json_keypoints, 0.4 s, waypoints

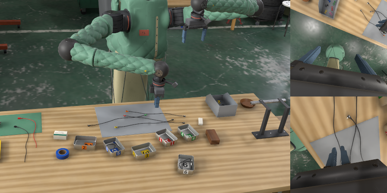R 792 -225 64, 0 0 -100, 96 -28 0, 14. L 631 44 343, 0 0 -100, 0 -100 0, 110. Camera 2277 -999 1123, -77 37 -52, 38 92 8
{"right": {"points": [792.0, -224.6, 183.8, 775.7, -219.9, 63.8, 808.0, -229.3, 63.8]}, "left": {"points": [630.9, 44.0, 463.4, 630.6, -20.7, 343.3, 630.7, 109.3, 343.6]}}

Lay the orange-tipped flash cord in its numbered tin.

{"right": {"points": [793.7, -223.5, 133.2, 777.0, -220.0, 13.3, 809.8, -227.6, 13.2]}, "left": {"points": [631.2, 44.1, 463.3, 630.8, -20.6, 343.2, 630.9, 109.4, 343.4]}}
